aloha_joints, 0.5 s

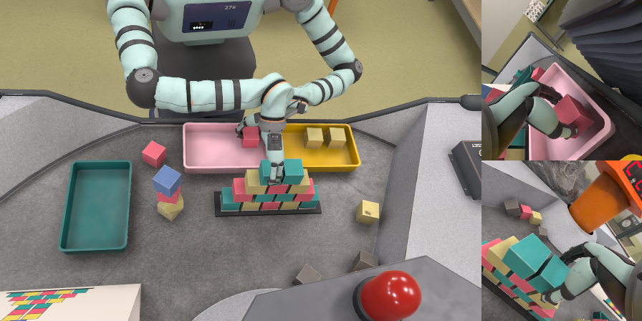R joints 102 25 -69 86 87 -114 127, 596 52 204, 0 1 -100, 99 -17 0, 63, tips 13 1 105, 17 77 106, 4 77 105. L joints 44 47 -40 123 101 -87 -9, 382 80 56, 0 0 -100, 16 99 0, 46, tips 13 -11 104, 18 -69 105, 3 -70 105. Torso joints 125. Base. Camera 1037 -256 1031, -49 24 -84, 25 96 13
[0.776, 0.823, -0.698, 2.153, 1.761, -1.521, -0.155, 0.57, 0.013, -0.011, 0.104, 0.018, -0.069, 0.105, 0.003, -0.070, 0.105, 1.782, 0.440, -1.200, 1.502, 1.520, -1.994, 2.217, 0.78, 0.013, 0.001, 0.105, 0.017, 0.077, 0.106, 0.004, 0.077, 0.105, 0.125, 0.000, 0.000, 0.000]

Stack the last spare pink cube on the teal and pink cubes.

[0.974, 0.904, -0.649, 2.198, 1.981, -1.586, -0.007, 0.37, 0.015, -0.037, 0.099, 0.017, -0.053, 0.102, 0.003, -0.062, 0.103, 1.615, 0.764, -1.007, 1.865, 1.505, -1.782, 1.656, 0.84, 0.013, -0.002, 0.105, 0.017, 0.080, 0.106, 0.004, 0.079, 0.105, 0.125, 0.000, 0.000, 0.000]
